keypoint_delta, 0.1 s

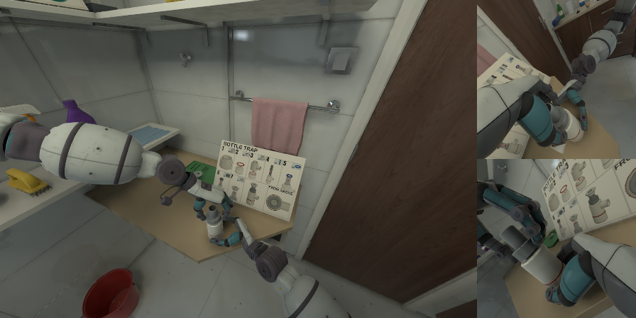R -92 635 379, -95 30 10, 11 0 99, 58, tips 23 19 153, 31 96 155, 7 98 154. L -94 526 379, 0 100 -2, -99 0 -15, 61, tips 22 -17 153, 34 -99 154, 9 -99 154. Base. Camera 660, 0 57 82, 100 0 0

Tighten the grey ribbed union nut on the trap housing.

R500504500502501514499501485t498536491i499478496m499487497 L500499499499500486501500514t500500500m500499500 B500500500
